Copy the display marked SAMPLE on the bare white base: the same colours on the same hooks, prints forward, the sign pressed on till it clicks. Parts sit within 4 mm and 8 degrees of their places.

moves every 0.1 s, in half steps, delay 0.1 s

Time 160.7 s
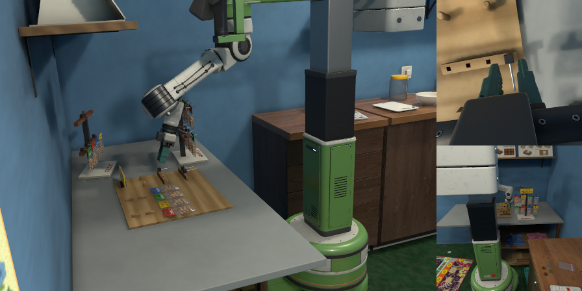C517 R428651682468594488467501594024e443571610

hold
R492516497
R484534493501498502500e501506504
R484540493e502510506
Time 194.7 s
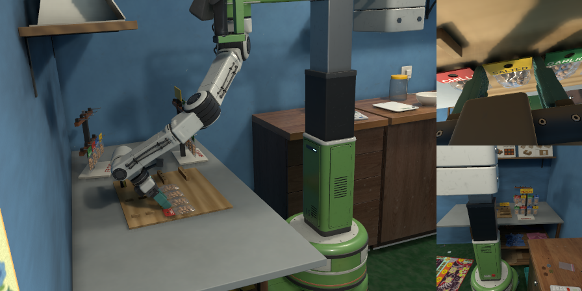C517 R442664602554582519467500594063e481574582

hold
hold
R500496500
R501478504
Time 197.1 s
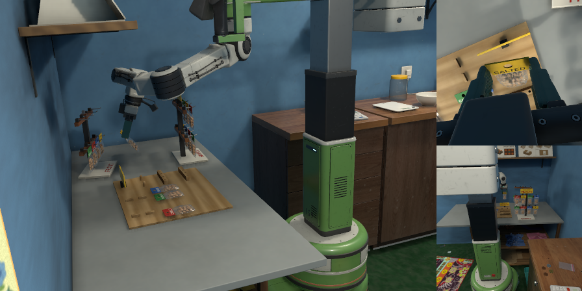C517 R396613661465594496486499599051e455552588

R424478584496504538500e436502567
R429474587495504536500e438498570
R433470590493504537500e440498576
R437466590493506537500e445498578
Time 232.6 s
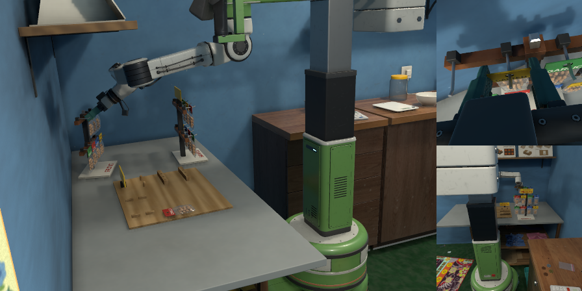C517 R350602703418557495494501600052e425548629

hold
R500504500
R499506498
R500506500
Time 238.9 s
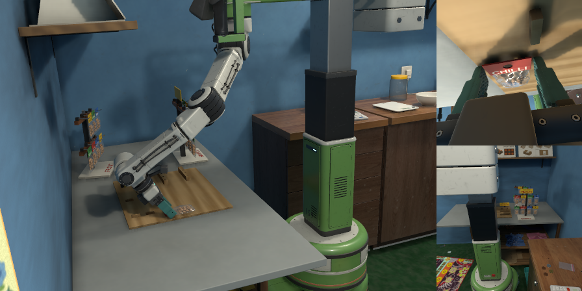C517 R448664585555582519467500594063e485571578

hold
R501500502
R501496502
R497482508500500504500
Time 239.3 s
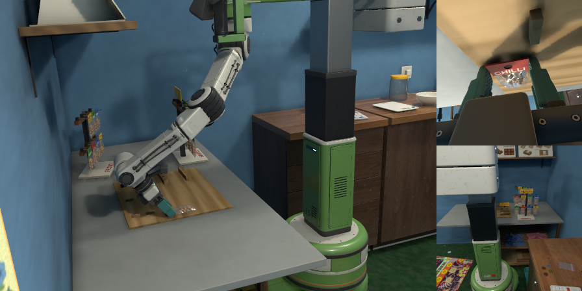C517 R448664585555582519467500594052e485571578

R487466516499502509500e513474484
R468458539496504517500e512468482
R449460561493504526500e513474484
R439458574494504533500e510478487
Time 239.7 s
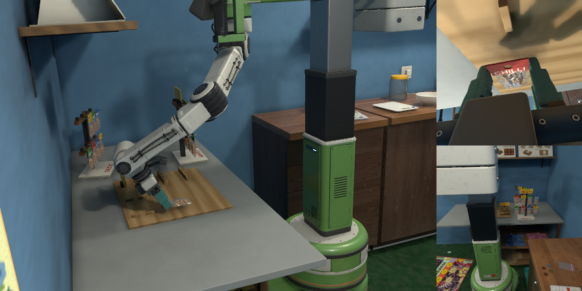C517 R443657591547587516469499595051e487566576

R438456577495504535500e507480491
R436454577495504535500e498482494
R436454577495504535500e488484498
R436454577495506535500e480482499
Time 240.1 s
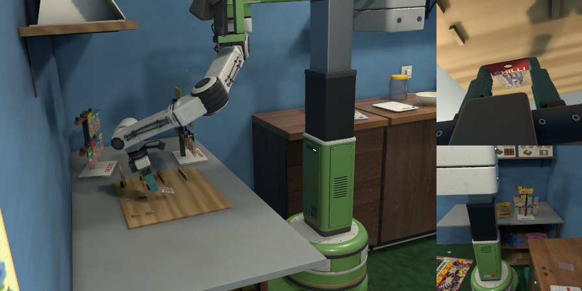C517 R430648607524597510473497596051e488562574

R436454577495506535500e475488503
R437454579495504535500e471494507
R434452578493504535500e461492511
R436452577493506535500e456490513
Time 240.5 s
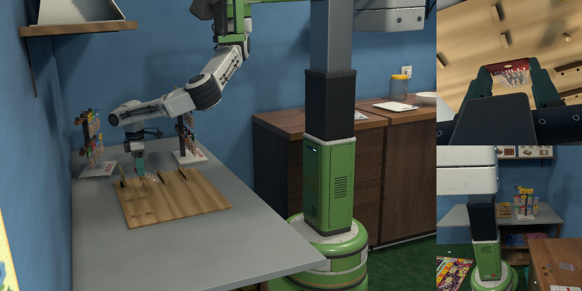C517 R416638624499600505477495597051e483559574

R436452577495506535500e453490517
R437450579495504535500
R437450579493504535500
R437450579493506535500
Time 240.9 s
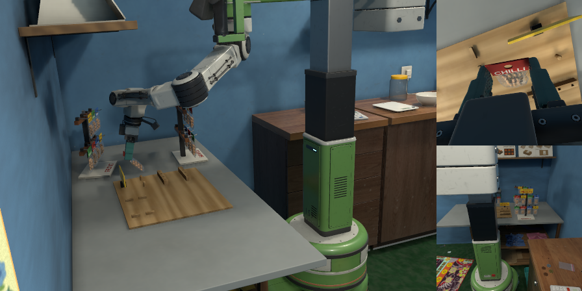C517 R402628640473596500482495598051e473557578

R436450577493506535500e438494534
R436448577495506535500e435492541
R439448579495506535500e435496548
R439448579493504535500e436496550
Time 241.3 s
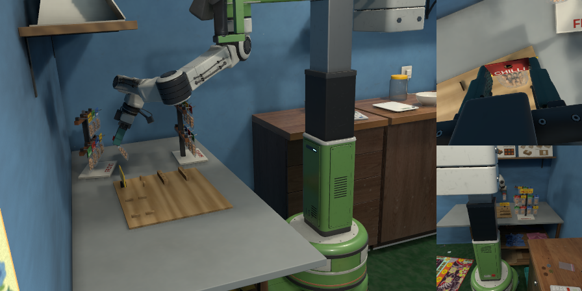C517 R388617657450586497488496599051e459556585

R439448579493504535500e436498556
R439446579493506535500e438494560
R439448579492506533500e440492561
R440452571493504531500e447492560
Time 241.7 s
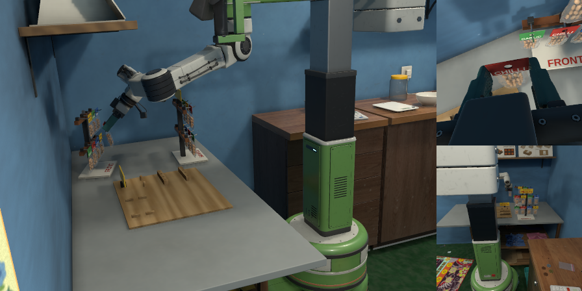C517 R375606674429571496492499600051e446555597

R445460561496504527500e458496556
R453480538497502519500
R464498517497502510500
R480504504
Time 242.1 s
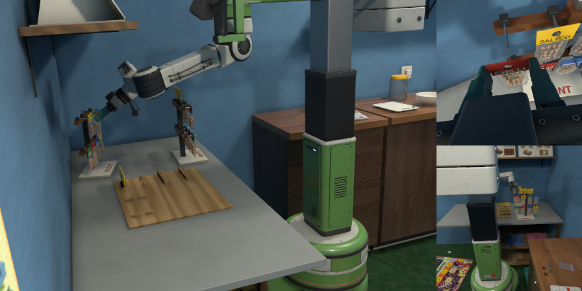C517 R364600685419558495494501600051e437554608

R494502500
hold
hold
R488500498501500502500
R478502498
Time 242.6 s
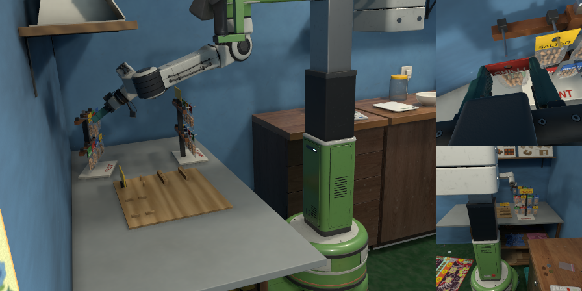C517 R362600685418557495495501600051e436555609

R475506497
R478506498
R476506499e493496509
R474504500
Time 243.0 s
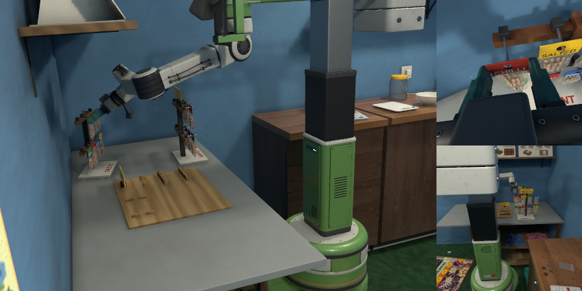C517 R357601685418557495495501600051e436556610

R478506498
R484508498
hold
R498500501
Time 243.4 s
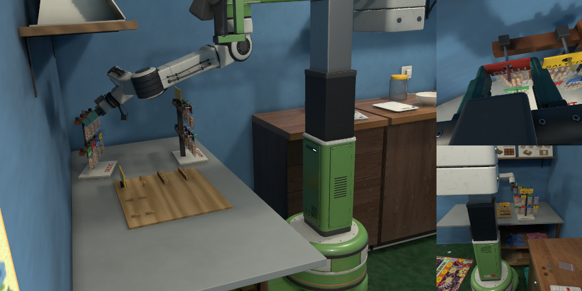C517 R352603684418557495495501600054e435555612

R500498500500500500494
hold
hold
hold
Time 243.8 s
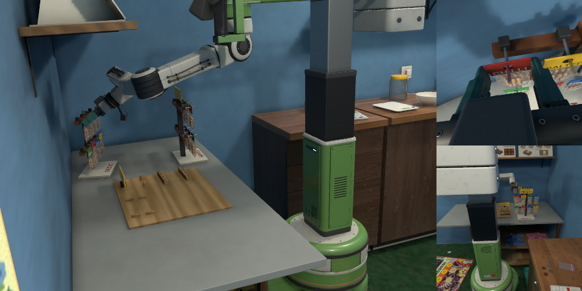C517 R352603684418557495495501600056e435556612

hold
hold
R500500500500500500510
R500500500500500500507
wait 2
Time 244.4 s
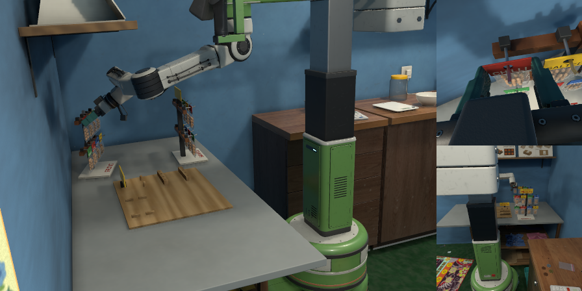C517 R352603684418557495495501600057e435556612

hold
hold
R509492501
R525482503
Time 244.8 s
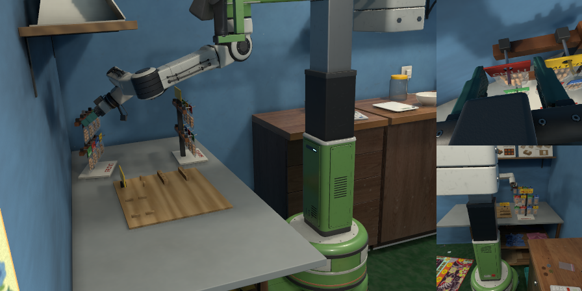C517 R352603684418557495495501600064e435556612

R536470505
R540462508e499478492
R531452522499498498500e488474507
R512444547e472470533
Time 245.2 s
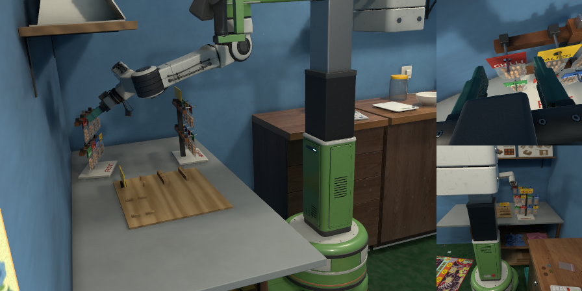C517 R359597685418557495495501600064e435553610

R499466563501498497500e466484555
R493510569e469508567
R494540561499500498500e478522558
R496538545
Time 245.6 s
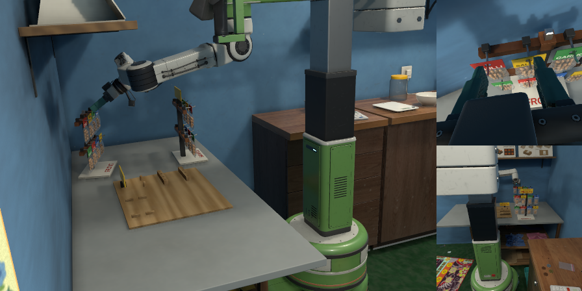C517 R360592697419558495494501600064e429551620

R499522524500502500500
R500510511
hold
hold
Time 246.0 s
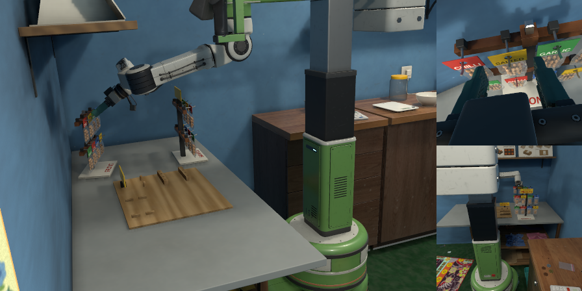C517 R359598703419558495494501600064e427554626

hold
R488506498
R476514494501500497500
R470520495
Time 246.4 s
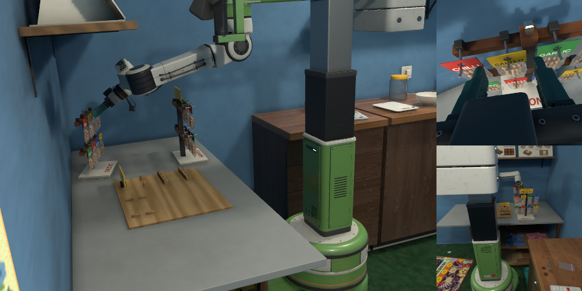C517 R357599703419558495495501600064e427554626

R471518499
R474518500
R478514498e498500505
R488508498
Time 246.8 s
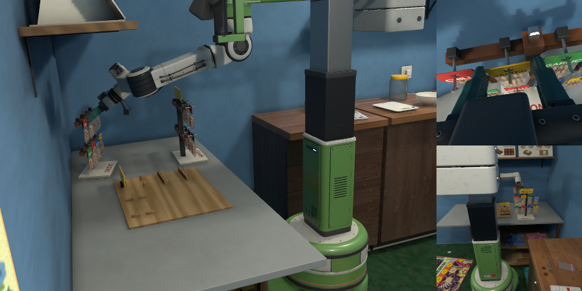C517 R351603703420559495494501600064e427556628

hold
R500500500
hold
R500500500500502500486
hold
R500498500500500500500
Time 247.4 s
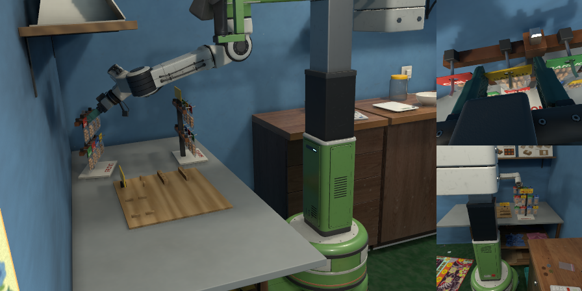C517 R350604702419559496495501600064e427556628

hold
hold
hold
hold
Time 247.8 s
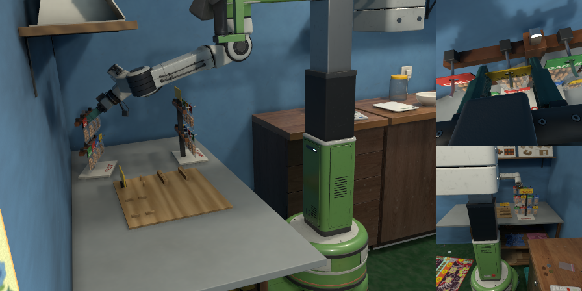C517 R350604702419559496495501600053e427556628

R500496500
R500494500
R496492501
R494494500
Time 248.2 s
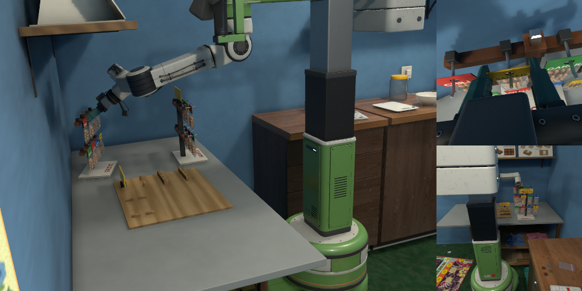C517 R350603702419559496495501600051e427556628

hold
hold
hold
R500504500
R502508499
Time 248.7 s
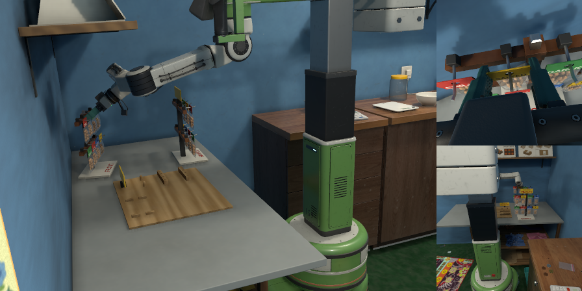C517 R349602703420559496495501600051e427555628

hold
hold
hold
R501500502500500500513
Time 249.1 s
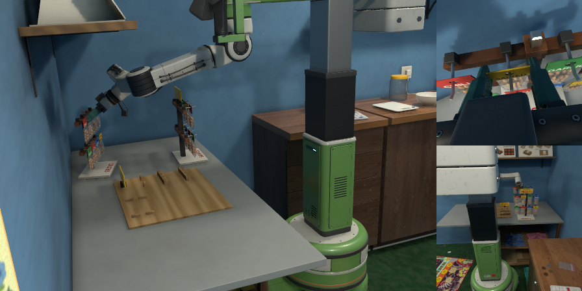C517 R350603702419559496495501600051e427556628

hold
hold
hold
hold
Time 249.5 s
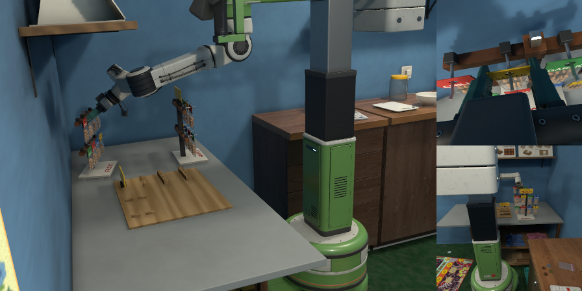C517 R350603703419559496495501600051e427556628

hold
hold
R511492500
R524482501
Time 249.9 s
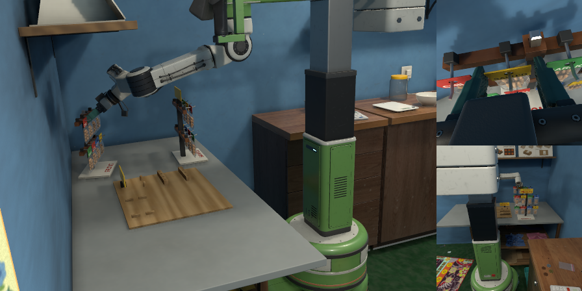C517 R350604703419559496495501600064e427556628

R537472500
R546470501e499480487
R557470503
R571470504
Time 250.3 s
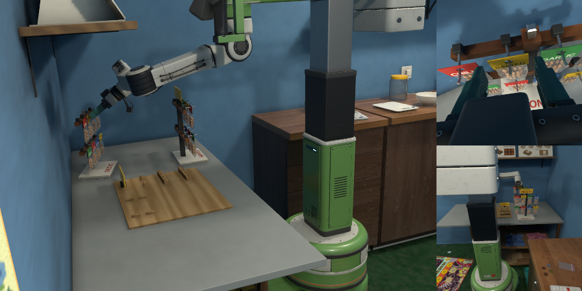C517 R357599703419559496495500600064e427554626

R581470504
R588468504e501492493
R586470504e497486499
R579472505e495488504
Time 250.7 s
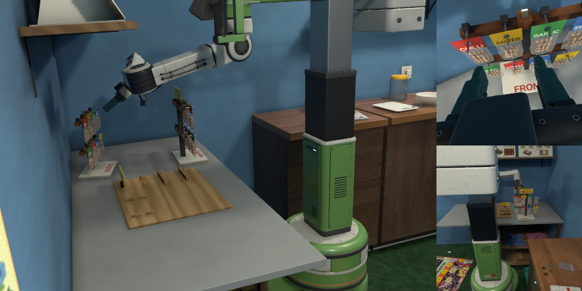C517 R373592704419559496496500600064e428552623

R562480503
R544486502
R524492501
R510496503
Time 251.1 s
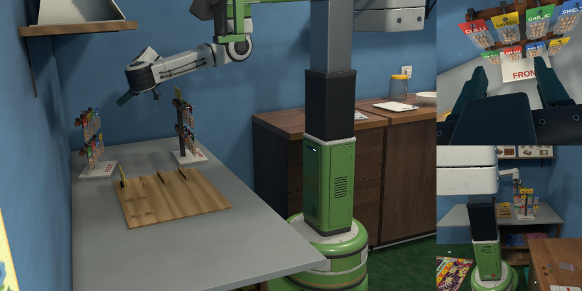C517 R387588704419559496495500600064e427551623

hold
hold
hold
hold
R497498503503500501500
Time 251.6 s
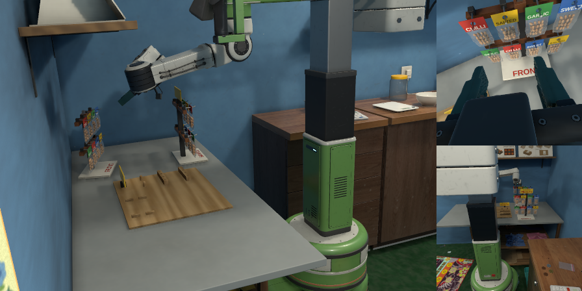C517 R388587705419559496495501600064e427551624

R494496507506502504500
R489492511509504505500e502496495
R485490517512506508500e501492493
R480486521515508509500e503494492
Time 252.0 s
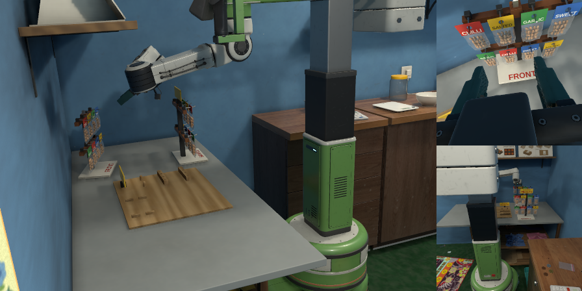C517 R386586706418557500497496600064e428551623

R480482525518510512500e506498487
R477476529520510513500e506500487
R477474533523514514500e507500486
R476468536526516516500e509500484
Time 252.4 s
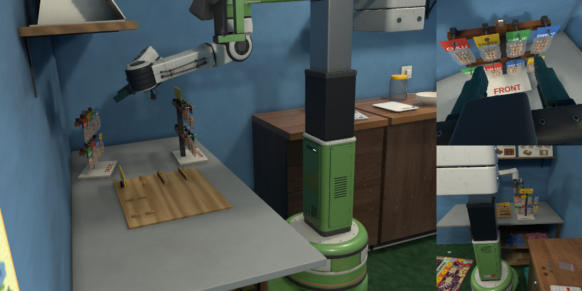C517 R382582712413548513505482598064e428550621

R478462537527518519500e509498479
R482456540529522519500e511498478
R487452542529526519500e512496476
R490448541528528521500e514498475
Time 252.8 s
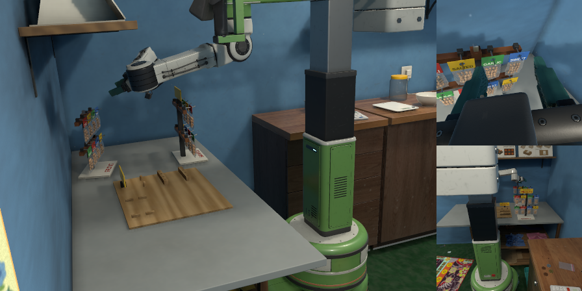C517 R377574720412532534522465591064e430550617

R499446541528530521500e514500475
R504446537528532521500e516502474
R508444531524536523500e520504468
R508444520521536526500e523508467
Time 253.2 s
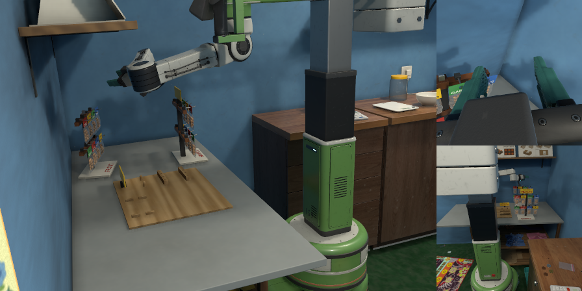C517 R377563729419510557547453575064e433550613

R510450509518536529500e527514465
R513460501513536532500e529518465
R521474494506536530500e531520466
R529490491499538529500e533520465
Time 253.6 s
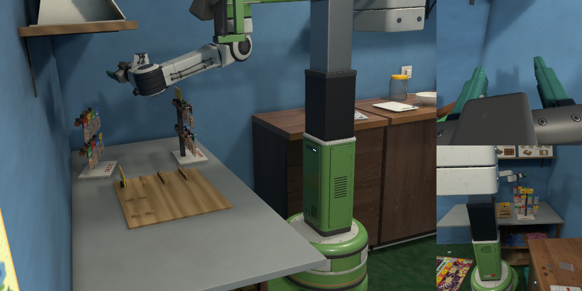C517 R379553731437487577574459554064e438552605

R535506486492538527500e536524466
R537524481484538524500e536522466
R537542474475536519500
R536560466469532515500e536518471
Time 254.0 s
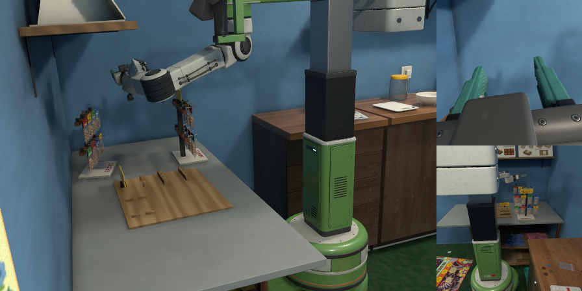C517 R387556727463485592592478533064e445556598

R533574459464528512500e538522472
R527588450459526510500e537520474
R518596439453522506500e534516478
R512602428451516502500e534514478
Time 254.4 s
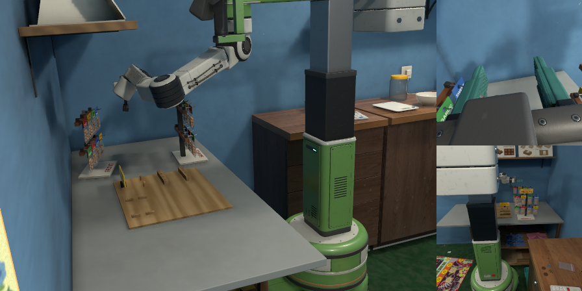C517 R393573717483510598598493518064e453560592

R508604419450510499500e533514480
R505600410447506498500e533512480
R502594402447502496500e532512483
R498588399448498495500e528508484
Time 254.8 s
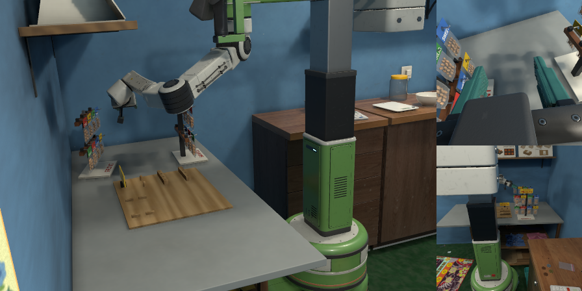C517 R394595699490545588599497513064e461564587

R497582396452494493500e526504485
R498572393454492493500e525508488
R499562395456490492500e524510490
R499550401458488493500e520508492
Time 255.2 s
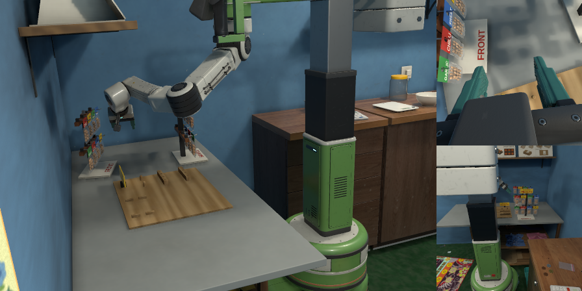C517 R394611676489573567598498518064e467566584

R500542409463488493500e519506493
R501534418467488494500e517506493
R503526428473488496500e515504494
R503518438477490496500e513504495
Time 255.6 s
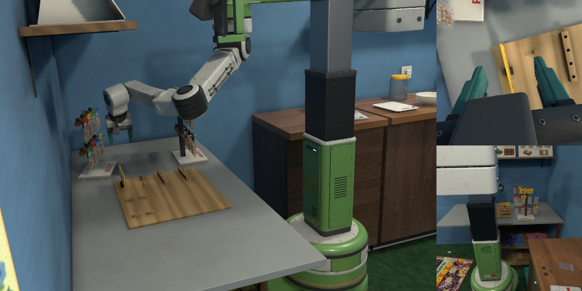C517 R394620657488589545596499528064e472568583

R504512451481492497500e508504499
R503510464486494497500e506502500
R502506478490496497500e502500499
R501502491
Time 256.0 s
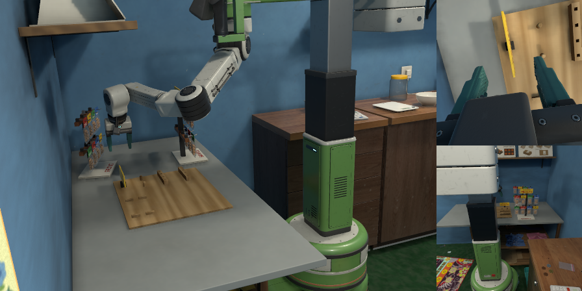C517 R395623647488594533594501533064e474569582

R501500497
hold
hold
hold
R497520510500500500460
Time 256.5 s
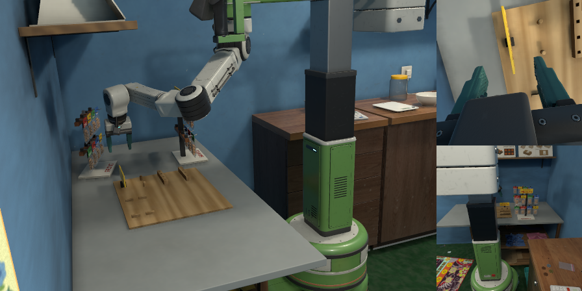C517 R395623646488594532594501534064e474569582

R494544517
R491568525
R490578528
R493570526
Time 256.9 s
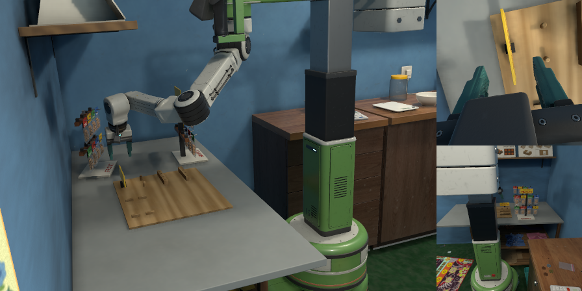C517 R393634650488594532594500534057e473573585

R496548517499500503500
R497522508
hold
R500500500
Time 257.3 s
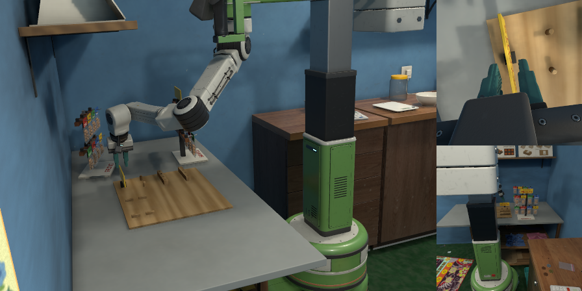C517 R392643654488594532594501533024e472579589

hold
R500502500
R497514503
R495528509
R494538513
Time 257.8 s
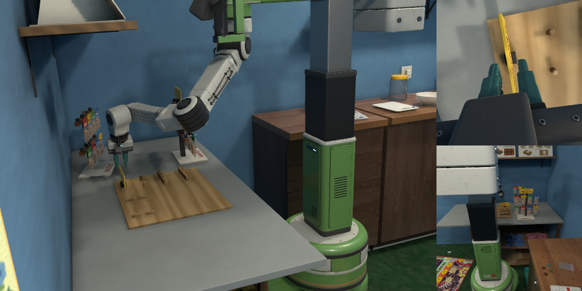C517 R392644654487594532594501533024e472580590

R495542515
R495540515
R494538513
R496532510
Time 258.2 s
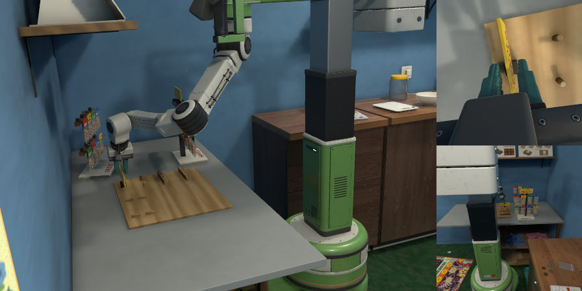C517 R391653657488594532594501533024e470584594

R497526510
R498516505
hold
hold
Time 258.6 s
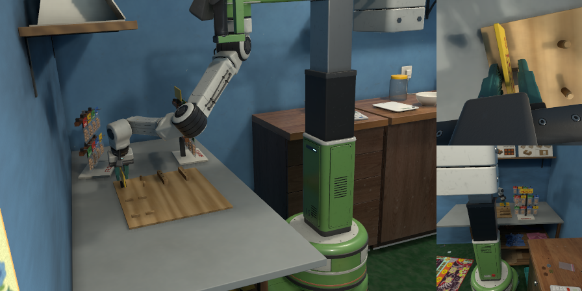C517 R390659659488594532594501533024e469587596

hold
R502498499500500500476
hold
hold
R501500502
